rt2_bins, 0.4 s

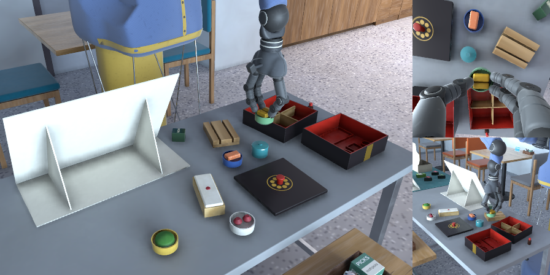R 734 -131 120, 0 -1 -100, -99 12 0, 33, tips 0 -27 176, 15 28 178, -15 28 178. Camera 1361 -988 653, -61 60 -52, 70 71 0

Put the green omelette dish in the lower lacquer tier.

0 132 188 127 129 127 143 224 128 128 128 128 128 128 128 128 128
